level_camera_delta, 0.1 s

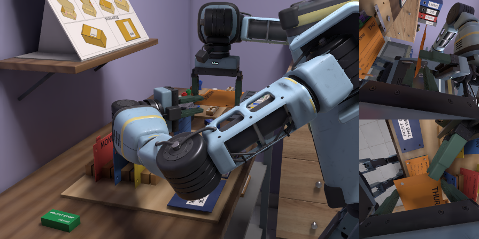R 98 303 1101, 0 100 0, -95 0 32, 104. L 48 308 1080, 86 0 51, 0 -100 -1, 22. Base. Camera 1357, 0 31 95, 100 0 0

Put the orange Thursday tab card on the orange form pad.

R499515500500500500490 L482499473499502506500
